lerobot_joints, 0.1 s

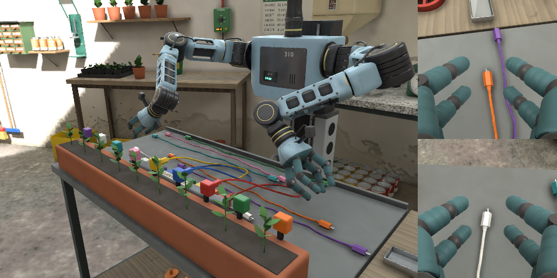R joints 104 34 -127 90 -110 100 51, 519 -351 96, 5 -76 -64, -100 -7 1, 37, tips 19 -26 131, 19 27 131, -19 27 131, -19 -26 131. L joints 101 45 -121 104 -120 105 51, 483 363 95, 11 76 -64, 99 -15 -1, 36, tips 19 26 131, 19 -26 131, -19 -27 131, -19 26 131. Torso joints 650. Base. Camera 1146 689 478, -65 -68 -34, -72 70 -3
{"right_j1.pos": 104.0, "right_j2.pos": 33.5, "right_j3.pos": -127.4, "right_j4.pos": 90.2, "right_j5.pos": -109.8, "right_j6.pos": 99.5, "right_j7.pos": 51.2, "right_grip.pos": 33, "right_thumb_x.pos": 18.6, "right_thumb_y.pos": -26.5, "right_thumb_z.pos": 130.8, "right_index_x.pos": 18.6, "right_index_y.pos": 26.5, "right_index_z.pos": 130.7, "right_middle_x.pos": -18.6, "right_middle_y.pos": 26.8, "right_middle_z.pos": 130.9, "right_ring_x.pos": -18.6, "right_ring_y.pos": -26.5, "right_ring_z.pos": 131.1, "left_j1.pos": 100.6, "left_j2.pos": 45.0, "left_j3.pos": -120.9, "left_j4.pos": 104.4, "left_j5.pos": -119.8, "left_j6.pos": 104.8, "left_j7.pos": 51.2, "left_grip.pos": 32, "left_thumb_x.pos": 18.6, "left_thumb_y.pos": 26.3, "left_thumb_z.pos": 130.9, "left_index_x.pos": 18.6, "left_index_y.pos": -25.8, "left_index_z.pos": 131.3, "left_middle_x.pos": -18.6, "left_middle_y.pos": -26.5, "left_middle_z.pos": 130.9, "left_ring_x.pos": -18.6, "left_ring_y.pos": 26.5, "left_ring_z.pos": 131.1, "t1.pos": 650.5, "forward.pos": 0.0, "left.pos": 0.0, "turn_left.pos": 0.0}

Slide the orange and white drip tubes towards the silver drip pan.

{"right_j1.pos": 99.1, "right_j2.pos": 29.5, "right_j3.pos": -126.1, "right_j4.pos": 80.8, "right_j5.pos": -106.5, "right_j6.pos": 100.6, "right_j7.pos": 54.4, "right_grip.pos": 33, "right_thumb_x.pos": 18.6, "right_thumb_y.pos": -26.7, "right_thumb_z.pos": 130.9, "right_index_x.pos": 18.6, "right_index_y.pos": 26.6, "right_index_z.pos": 130.7, "right_middle_x.pos": -18.6, "right_middle_y.pos": 26.9, "right_middle_z.pos": 130.8, "right_ring_x.pos": -18.6, "right_ring_y.pos": -26.7, "right_ring_z.pos": 131.4, "left_j1.pos": 96.4, "left_j2.pos": 41.1, "left_j3.pos": -119.7, "left_j4.pos": 96.3, "left_j5.pos": -116.6, "left_j6.pos": 105.4, "left_j7.pos": 55.2, "left_grip.pos": 33, "left_thumb_x.pos": 18.6, "left_thumb_y.pos": 25.7, "left_thumb_z.pos": 130.8, "left_index_x.pos": 18.6, "left_index_y.pos": -26.1, "left_index_z.pos": 131.4, "left_middle_x.pos": -18.6, "left_middle_y.pos": -27.1, "left_middle_z.pos": 131.4, "left_ring_x.pos": -18.6, "left_ring_y.pos": 26.8, "left_ring_z.pos": 131.4, "t1.pos": 650.5, "forward.pos": -0.1, "left.pos": 0.0, "turn_left.pos": 0.0}
